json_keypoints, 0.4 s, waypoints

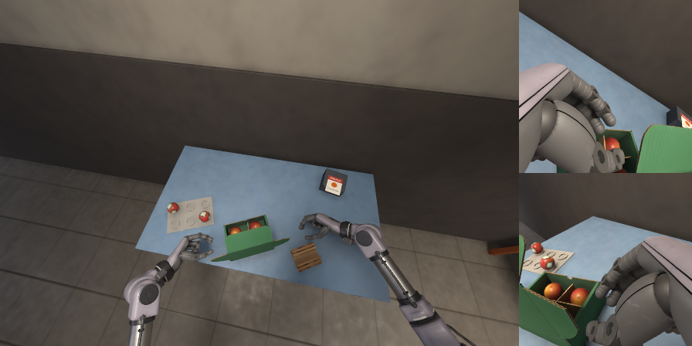R 353 -227 220, -14 73 -67, 98 18 0, 26, tips 15 26 125, 22 68 125, 5 67 125, -11 40 66, -27 38 60. L 370 140 266, -4 -91 -41, -98 -3 17, 25, tips 15 -26 124, 22 -66 125, 5 -66 125, -11 -40 66, -27 -37 59. Base. Head -12 60. Camera 225 -14 978, 49 -10 -87, -21 -98 0
{"right": {"points": [369.5, -314.0, 300.4, 330.5, -230.7, 220.0, 375.6, -222.4, 219.8], "thumb": [15.3, 26.4, 124.5], "index": [22.3, 67.5, 124.9], "middle": [5.0, 67.1, 125.2], "ring": [-11.3, 40.3, 66.3], "little": [-27.1, 37.8, 59.7]}, "left": {"points": [375.2, 249.5, 315.7, 348.0, 139.5, 270.3, 392.6, 141.0, 262.5], "thumb": [15.0, -26.1, 124.1], "index": [22.2, -66.4, 125.3], "middle": [5.0, -66.4, 125.3], "ring": [-11.3, -39.7, 65.5], "little": [-27.0, -37.4, 59.1]}, "base": [0.0, 0.0, 0.000], "head": [-0.208, 1.046]}

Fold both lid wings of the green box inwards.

{"right": {"points": [369.1, -313.9, 300.2, 330.0, -230.6, 219.8, 375.3, -222.3, 219.6], "thumb": [15.2, 26.1, 125.0], "index": [22.2, 67.7, 125.0], "middle": [5.0, 67.8, 124.9], "ring": [-11.4, 40.5, 66.6], "little": [-27.1, 37.8, 59.8]}, "left": {"points": [334.5, 260.9, 290.9, 309.2, 172.4, 210.8, 353.7, 170.6, 211.1], "thumb": [15.2, -27.6, 125.0], "index": [22.1, -66.4, 124.7], "middle": [5.0, -66.4, 124.7], "ring": [-11.3, -39.8, 66.4], "little": [-27.0, -37.4, 60.0]}, "base": [-0.1, 0.1, 0.000]}
